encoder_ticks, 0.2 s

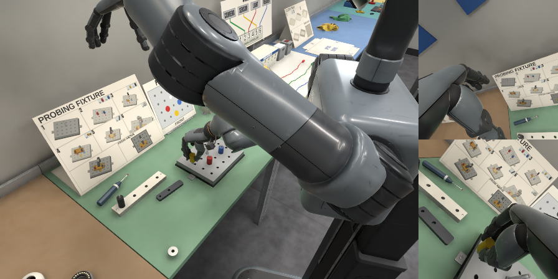R joints -6 34 -37 129 -12 -83 63, 448 -187 102, 5 -1 -100, 95 -30 5, 13, tips 16 31 123, 25 60 125, 6 61 124, -13 41 58. L joints 120 34 -80 61 -91 83 -126, 601 -83 532, 0 0 -100, -100 0 0, 96, tips 17 13 122, 29 -106 123, 6 -107 125, -18 -107 121. Torso joints 744. Base. Camera 253 536 783, 14 -77 -63, -97 -22 4
1980,2438,1630,3514,1910,1106,2765,13,16,31,123,25,60,125,6,61,124,-13,41,58,3412,2438,1138,2747,1017,2997,609,96,17,13,122,29,-106,123,6,-107,125,-18,-107,121,744,0,0,2048

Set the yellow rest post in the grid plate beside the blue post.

1858,2501,1663,3612,1873,1122,2789,0,20,54,114,24,46,120,6,51,119,-13,41,57,3412,2439,1139,2747,1017,2997,609,96,17,13,122,29,-106,123,6,-107,125,-18,-107,121,743,0,0,2048
